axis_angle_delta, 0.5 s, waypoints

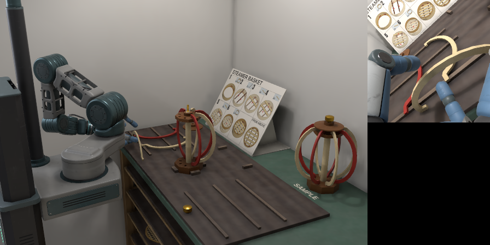R 351 279 86, 95 -21 -23, -25 -4 -97, 41, tips 0 -30 157, 124 0 138, 0 30 158, -124 0 138. Base. Camera -287 -1317 753, 45 82 -35, 87 -49 -2

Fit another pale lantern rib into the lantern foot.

position: 0.4 0.9 0.7; rotation: 0.20 0.97 -0.11 36.5; thumb: 0.0 0.0 0.0; index: 0.0 0.0 0.0; middle: 0.0 0.0 0.0; ring: 0.0 0.0 0.0
base: 0.0 0.0 0.0
